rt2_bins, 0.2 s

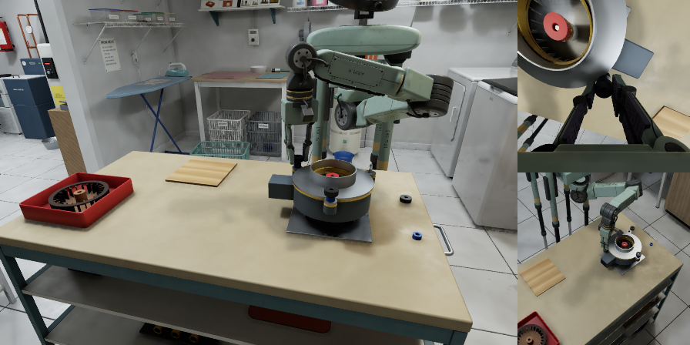R 646 -144 148, 0 0 -100, 40 -92 0, 27. Base. Camera 1412 -30 456, -87 -26 -42, -27 96 -3

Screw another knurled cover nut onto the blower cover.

0 128 128 128 128 128 43 218 128 128 128
